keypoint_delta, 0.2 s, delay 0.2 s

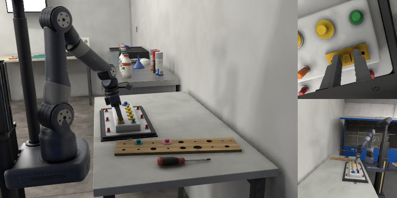R -148 458 1379, 22 98 3, 16 0 -99, 22. Base. Camera 531, -1 26 97, 100 3 0

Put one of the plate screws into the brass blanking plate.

R509484497499499500499499500 B500500500
